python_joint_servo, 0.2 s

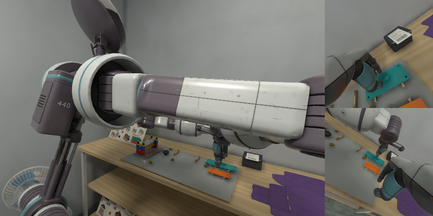R joints 108 87 -108 134 -132 50 -128, 527 -354 176, 0 0 -100, 99 16 0, 12, tips 21 36 153, 23 81 155, 9 54 93. L joints 83 -6 -78 61 25 -80 77, 814 -256 80, 0 1 -100, -99 -16 0, 24, tips 21 -36 153, 30 -80 154, 6 -81 154. Torso joints 511. Camera -242 -659 550, 73 67 -14, 68 -73 4
right.servo_j([1.883, 1.521, -1.884, 2.330, -2.307, 0.872, -2.229])
right.gripper.move(0.012)
right.move_thumb(0.021, 0.036, 0.153)
right.move_index(0.023, 0.081, 0.155)
right.move_middle(0.009, 0.054, 0.093)
left.servo_j([1.448, -0.102, -1.357, 1.061, 0.435, -1.399, 1.336])
left.gripper.move(0.024)
left.move_thumb(0.021, -0.036, 0.153)
left.move_index(0.030, -0.080, 0.154)
left.move_middle(0.006, -0.081, 0.154)
torso.move(0.511)

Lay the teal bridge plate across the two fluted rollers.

right.servo_j([1.882, 1.521, -1.884, 2.329, -2.307, 0.870, -2.229])
right.gripper.move(0.011)
right.move_index(0.023, 0.082, 0.155)
left.servo_j([1.446, -0.101, -1.358, 1.060, 0.430, -1.394, 1.344])
left.move_index(0.030, -0.080, 0.155)
